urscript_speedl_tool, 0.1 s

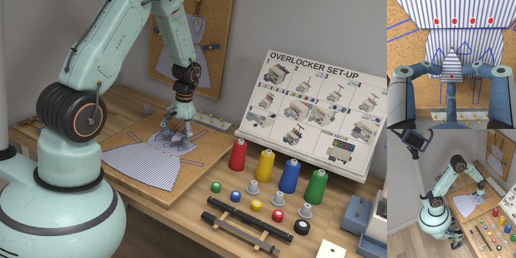R 11 639 1069, -1 100 -1, -47 0 88, 39, tips 0 -28 133, 25 14 132, -22 13 133. Base. Camera 668, 5 49 87, 100 -9 0

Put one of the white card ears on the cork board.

speedl(in_tool([-0.065, -0.041, 0.059, 0.00, 0.00, 0.00]), a=5)
rq_move(212)
set_thumb([0.000, 0.000, 0.000])
set_index([0.000, 0.000, 0.000])
set_middle([0.000, 0.000, 0.000])
set_base([0.000, 0.000, 0.00])
